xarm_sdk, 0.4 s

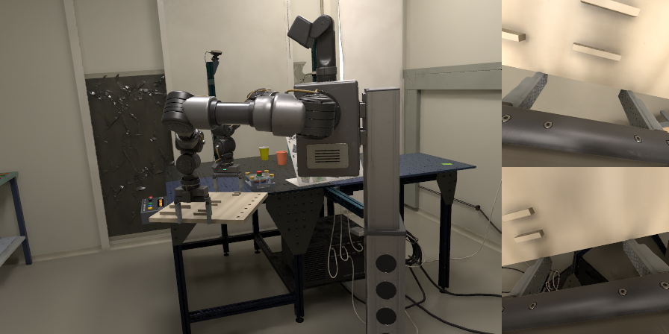R 509 -317 110, -1 -2 -100, 100 -4 0, 102. L 526 52 110, -1 2 -100, -100 4 1, 102. Base. Camera -24 1323 574, 25 -95 -20, -97 -24 -7
right.set_servo_cartesian([508.9, -317.0, 109.9, -179.7, 1.2, 87.6])
right.set_gripper_position(790)
left.set_servo_cartesian([526.1, 52.4, 110.2, 179.5, 1.0, -92.4])
left.set_gripper_position(791)
base.move(0.0, 0.0, 0.0)

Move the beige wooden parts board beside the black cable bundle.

right.set_servo_cartesian([510.4, -297.2, 115.6, -180.2, -1.8, 88.2])
left.set_servo_cartesian([524.4, 31.3, 115.9, 180.1, -2.2, -91.8])
base.move(-10.6, -0.1, 1.1)
